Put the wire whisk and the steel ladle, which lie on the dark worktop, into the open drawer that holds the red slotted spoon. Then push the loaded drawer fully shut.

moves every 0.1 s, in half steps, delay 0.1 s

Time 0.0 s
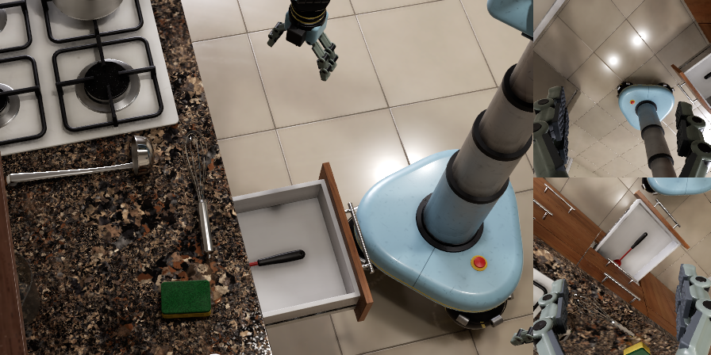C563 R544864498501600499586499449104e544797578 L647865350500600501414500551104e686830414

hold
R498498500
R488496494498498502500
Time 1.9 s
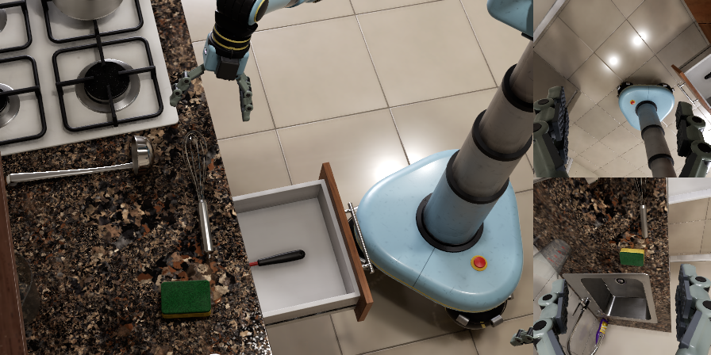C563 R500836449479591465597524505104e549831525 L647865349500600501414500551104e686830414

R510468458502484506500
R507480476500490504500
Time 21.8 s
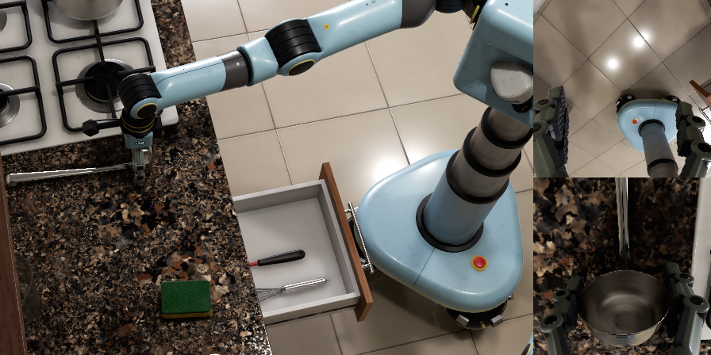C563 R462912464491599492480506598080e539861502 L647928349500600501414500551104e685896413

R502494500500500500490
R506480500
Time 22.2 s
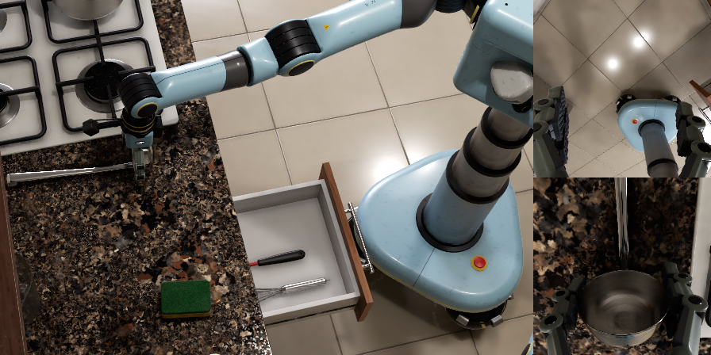C563 R462911463491599492480506598079e539862503 L647928349500600501414500551104e685896413

R554474494494484506500
R556484492494484504500
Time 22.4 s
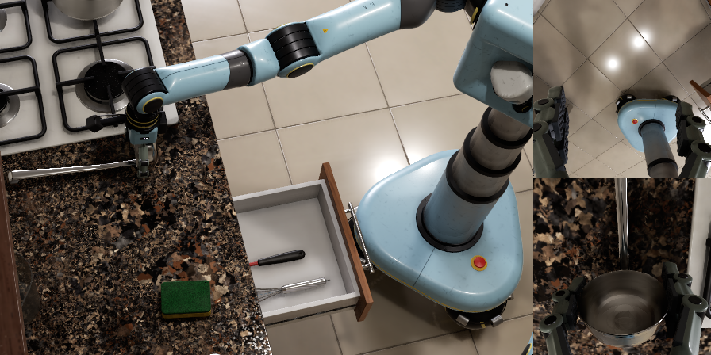C563 R465907463489599491477507597079e540869506 L647928349500600501414500551104e685896413

R546490492494488502500
R526494495
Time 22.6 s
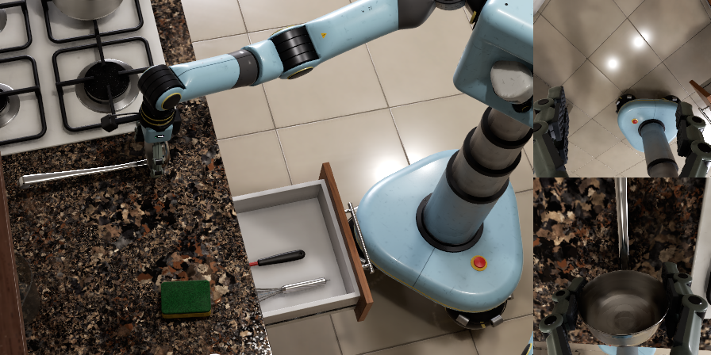C563 R472905462487598488471508595079e541877511 L647928350500600501414500551104e685896413

R510496500500496498500
R502498502500498498500
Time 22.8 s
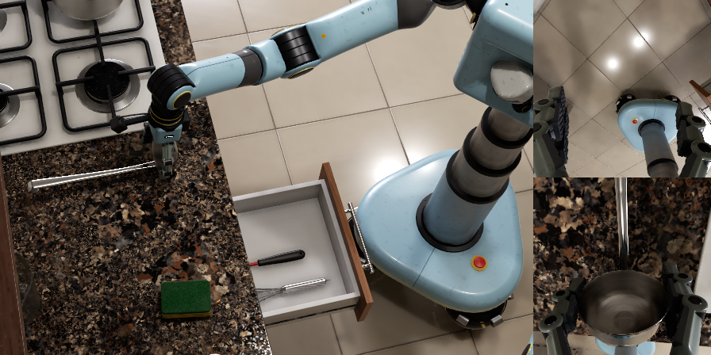C563 R475905461487598486469509595079e541880513 L647928349500600501414500551104e685896413

hold
hold
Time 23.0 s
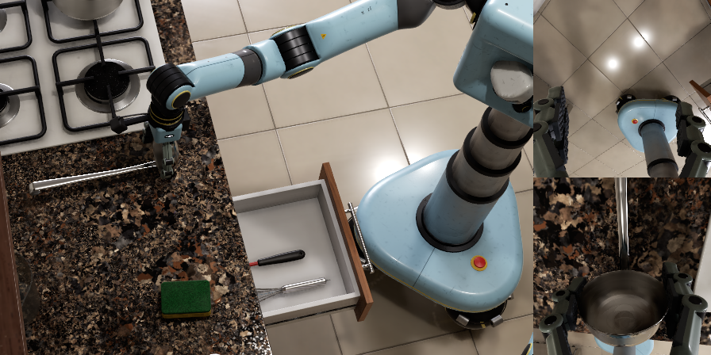C563 R475905462488598486468509594079e541879513 L647928349500600501414500551104e685896413

hold
hold
R524498499496494504500
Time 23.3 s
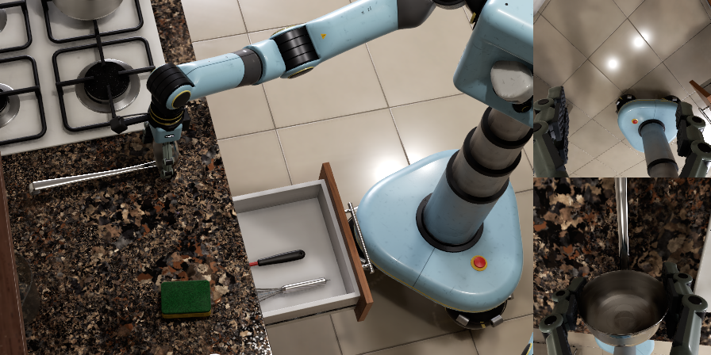C563 R475905462488598486468509594079e541879513 L647928349500600501414500551104e685896413

R552498498492488508500
R580498499490480512500
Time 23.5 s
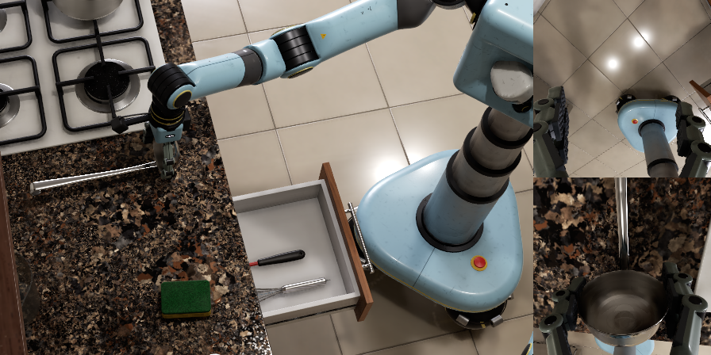C563 R476905461487598485467510594079e542881515 L647928349500600501414500551104e685896413

R598498500488474512500
R610500500490472510500
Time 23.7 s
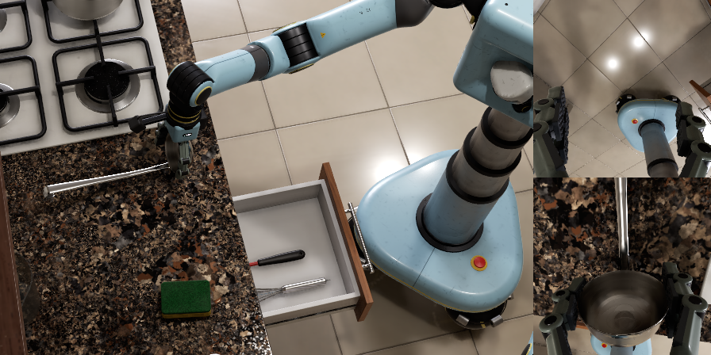C563 R484905461483597481460511591079e543887522 L647928349500600501414500551104e685896413

R614502501490474508500
R614508501492474508500 L500498500500500500500
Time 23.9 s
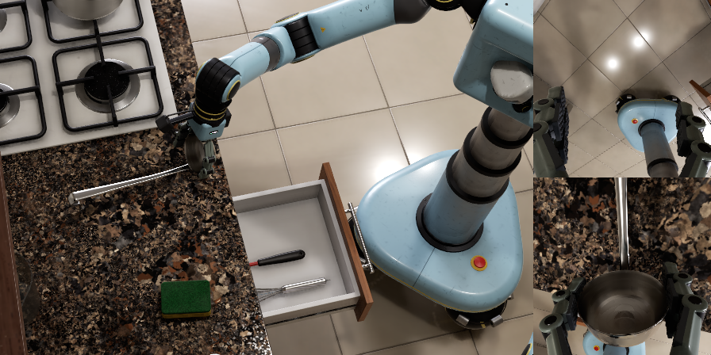C563 R496905461481595475451512586079e545892532 L647928350500600501414500551104e685896413

R614516503492474508500
R612522503492474508500
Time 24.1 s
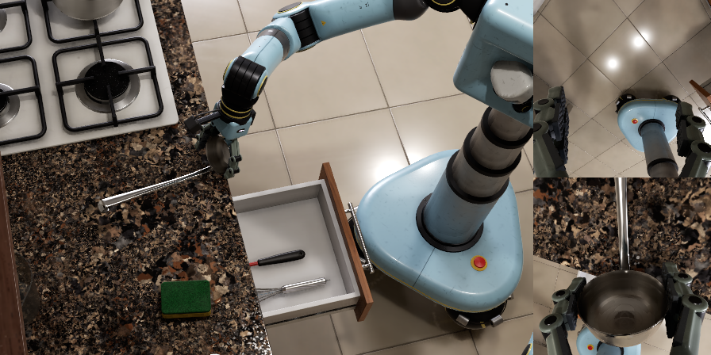C563 R507906461479593471443513581079e546894541 L647928349500600501414500551104e685896413

R610528504494474508500
R608534504494472508500
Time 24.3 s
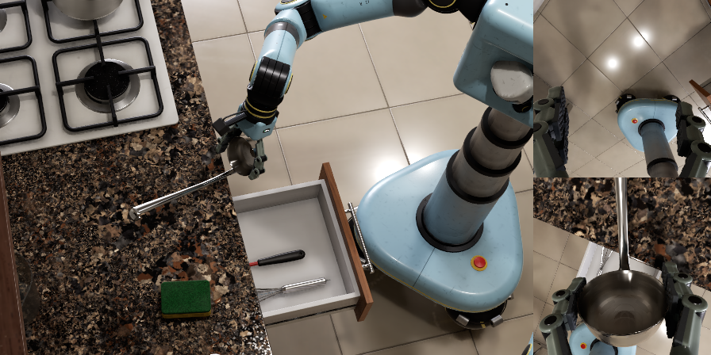C563 R519908462478592466436513575079e548895549 L647928349500600501414500551104e685896413

R606538504492472506500
R606544504490472502500
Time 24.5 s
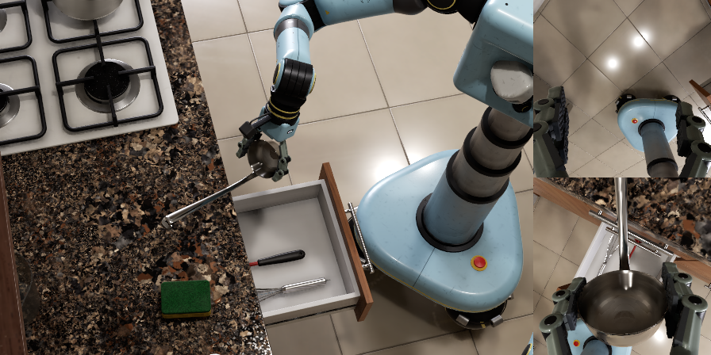C563 R530912462478590462428511569079e550897554 L647928349500600501414500551104e685896413

R604550506492472500500
R598558510494474496500
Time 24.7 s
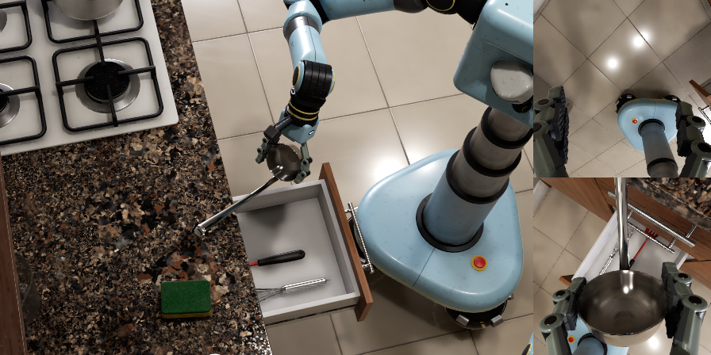C563 R539915463480589459423512563079e554899560 L647928349500600501414500551104e685896413

R592566512494476492500
R579578515499482486500
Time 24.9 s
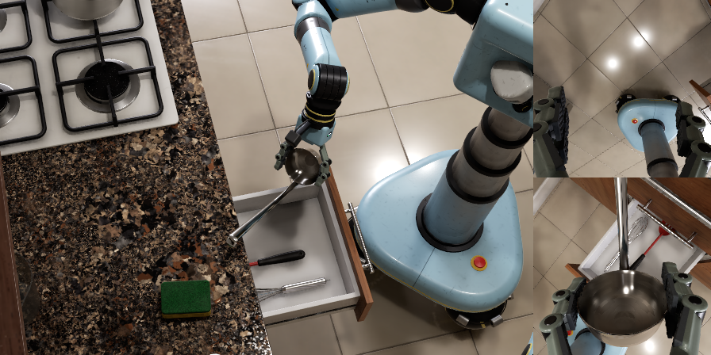C563 R552922464486588454416514553079e560903564 L647928349500600501414500551104e685896413

R565588519505490482500
R551598522509500478500
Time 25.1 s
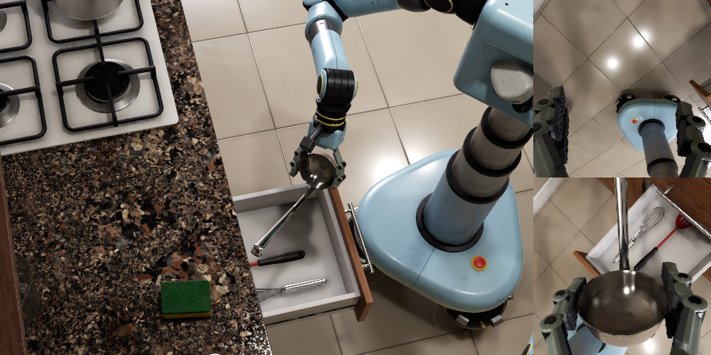C563 R558928465491587452414517547079e567908567 L647928349500600501414500551104e685896413

R541602524513506475500
R535602525517512473500
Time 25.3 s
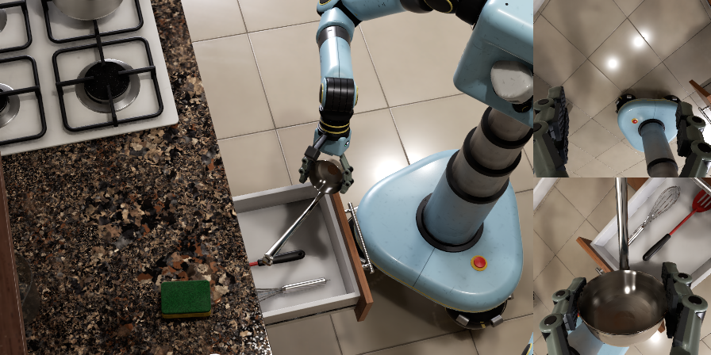C563 R566941467500589455415524546079e576913569 L647928349500600501414500551104e685896413

R529602523521514473500
R523600519523516475500
